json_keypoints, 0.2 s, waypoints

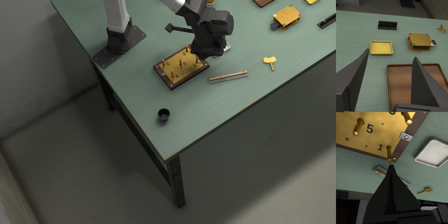R 318 -153 55, 24 12 -96, -44 90 0, 1. L 275 341 114, 89 -30 -34, -33 -94 -3, 75. Camera 926 -737 1352, -37 26 -89, 67 74 -7
{"right": {"points": [289.6, -167.4, 170.8, 322.9, -162.7, 55.1, 313.9, -144.3, 55.1]}, "left": {"points": [167.9, 377.2, 155.2, 258.9, 296.2, 112.6, 290.5, 385.7, 115.7]}}

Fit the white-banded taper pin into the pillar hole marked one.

{"right": {"points": [288.2, -168.4, 170.9, 320.8, -163.5, 55.0, 312.0, -145.6, 55.1]}}
